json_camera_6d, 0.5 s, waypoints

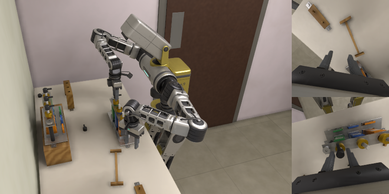R -176 -8 1710, -3 83 56, 33 53 -78, 36. L -68 222 1386, -3 83 55, -83 -33 45, 47. Base. Camera 1983, 3 -83 -56
{"right": {"position": [-0.176, -0.008, 1.710], "rotation": [0.942, -0.162, 0.293, 0.333, 0.535, -0.776], "gripper": 0.036}, "left": {"position": [-0.068, 0.222, 1.386], "rotation": [-0.554, 0.447, -0.702, -0.832, -0.328, 0.447], "gripper": 0.047}, "base": [0.000, 0.000, 0.000]}

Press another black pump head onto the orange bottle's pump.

{"right": {"position": [-0.193, -0.071, 1.715], "rotation": [0.969, -0.109, 0.220, 0.243, 0.547, -0.801], "gripper": 0.036}, "left": {"position": [-0.127, 0.184, 1.433], "rotation": [-0.386, 0.502, -0.774, -0.922, -0.238, 0.305], "gripper": 0.047}, "base": [0.000, 0.000, 0.000]}
